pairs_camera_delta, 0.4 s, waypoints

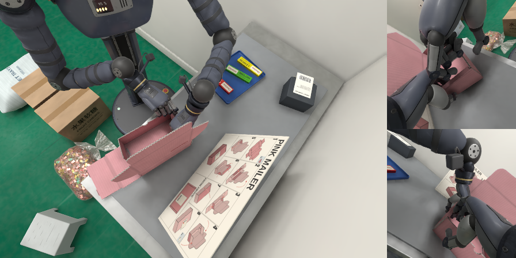R -99 -69 747, 23 53 82, 77 41 -48, 29, tips 16 17 107, 16 77 108, 6 44 74, -10 40 66, -22 39 60. L -45 6 769, 8 41 91, 81 -56 18, 4, tips 15 -38 122, 21 -57 124, 4 -58 124, -13 -58 121, -28 -58 109. Camera 1617, 7 -34 -94

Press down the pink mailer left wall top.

R: position x=+0 y=+6 z=+6 rotation rx=+0.0 ry=-0.1 rz=-0.2 grip=+1 thumb thumb_x=+0 thumb_y=+0 thumb_z=+0 index index_x=+0 index_y=+0 index_z=+0 middle middle_x=+0 middle_y=+0 middle_z=+0 ring ring_x=+0 ring_y=+1 ring_z=+0 little little_x=+0 little_y=+0 little_z=+0 | L: position x=+0 y=+3 z=+7 rotation rx=+0.5 ry=+0.2 rz=-0.2 grip=-4 thumb thumb_x=+2 thumb_y=-26 thumb_z=-12 index index_x=-1 index_y=+13 index_z=-5 middle middle_x=+0 middle_y=+9 middle_z=-4 ring ring_x=+0 ring_y=+3 ring_z=-1 little little_x=+0 little_y=+0 little_z=+0
